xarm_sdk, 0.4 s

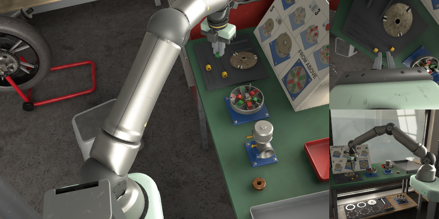R 548 -398 99, 1 0 -100, -71 -71 -1, 13. Base. Camera -432 -190 1042, 63 2 -78, -14 -98 -14
arm.set_servo_cartesian([547.9, -398.1, 98.6, -179.6, -0.2, -45.1])
arm.set_gripper_position(98)
base.move(0.0, 0.0, 0.0)

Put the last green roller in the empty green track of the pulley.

arm.set_servo_cartesian([465.9, -421.6, 98.9, -179.8, 0.3, -15.5])
arm.set_gripper_position(0)
base.move(0.0, -0.1, 0.0)
